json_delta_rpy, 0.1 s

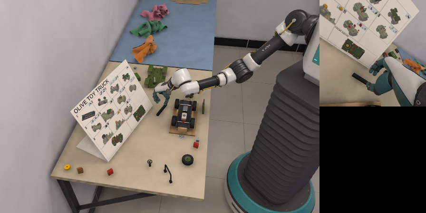R 529 -502 842, 0 0 -100, 42 -91 0, 27, tips 15 26 124, 24 68 125, 6 68 125, -10 40 66, -22 39 59. Base. Camera 1165 391 1877, -41 -59 -70, -82 58 -1

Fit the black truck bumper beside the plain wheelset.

{"arm": {"position": {"x": 0.7, "y": 0.5, "z": -7.1}, "rotation": {"roll": 0.1, "pitch": 0.1, "yaw": -0.5}}}
